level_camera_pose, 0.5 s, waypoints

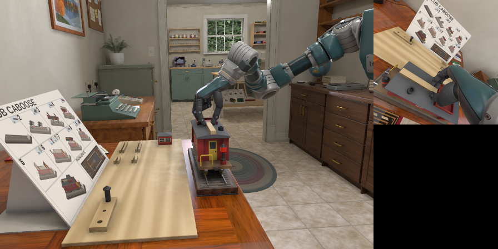R 60 193 852, -3 100 -1, -100 -3 -4, 12, tips 15 32 124, 24 59 126, 7 60 125, -10 43 56, -22 42 51. Base. Camera 358, -1 23 97, 100 3 0
R515548463497600499400497496012t500500500i500500500m500500500r500500500l500500500 B500500500

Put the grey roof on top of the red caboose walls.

R515548463497600499400497496029t500491500i500510500m500508500r500497503l501499502 B501500500
